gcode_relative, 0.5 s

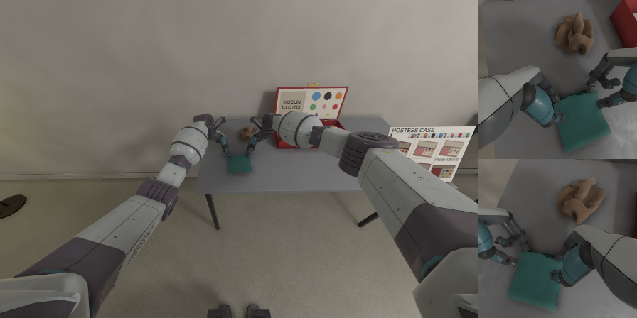R 800 -54 37, -51 44 -74, 82 0 -57, 14, tips 21 34 153, 23 82 155, 9 54 92. L 799 60 35, -51 -47 -72, -82 -1 58, 13, tips 21 -34 153, 23 -82 155, 9 -55 92. Base. Head 0 48. Camera 126 0 733, 67 0 -74, 0 -100 0

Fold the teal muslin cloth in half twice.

T1 G91 G1 X13.9 Y-4.8 Z10.2 A0.0 B0.0 C0.0 S12.6
T1 M100 (thumb) -0.1 1.0 0.2
T2 G91 G1 X13.4 Y4.9 Z10.0 A0.0 B0.0 C0.0 S13.2
T2 M100 (middle) 0.0 0.3 1.2
